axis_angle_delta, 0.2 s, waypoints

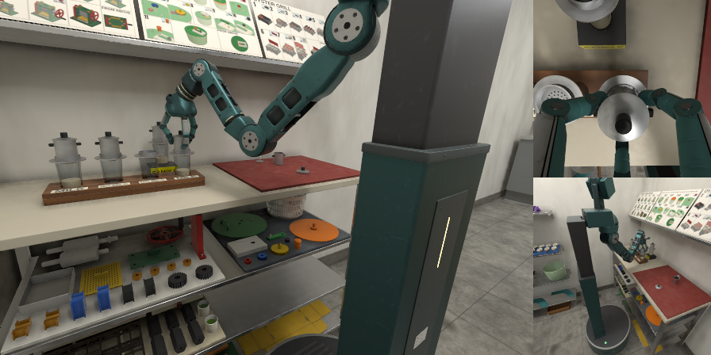R 544 256 146, 24 -1 -97, -52 -84 -12, 46, tips 0 -30 152, 28 16 152, -28 16 152. Base. Camera -342 496 266, 80 -54 -26, -55 -84 3

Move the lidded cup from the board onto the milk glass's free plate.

position: 0.0 0.0 -0.1; gripper: 4.8; thumb: 0.0 -0.2 0.0; index: 0.1 0.0 0.0; middle: -0.1 0.0 0.0
base: 0.0 0.0 0.0
